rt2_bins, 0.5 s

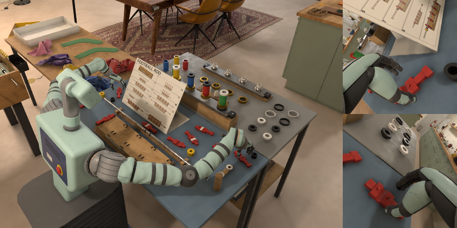R 693 -459 33, 0 -1 -100, 97 -23 0, 47, tips 13 9 104, 18 69 106, 4 69 105. L 576 450 35, 0 0 -100, -78 63 0, 55, tips 13 -6 105, 18 -74 106, 3 -74 106. Base. Camera -235 -907 1089, 53 56 -64, 73 -69 0

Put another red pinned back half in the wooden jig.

0 129 127 110 130 128 128 104 128 128 128 128 128 128 128 128 128 128 128 128 128 128 128 78 128 128 128 128 128 128 128 128 128 128 128 128
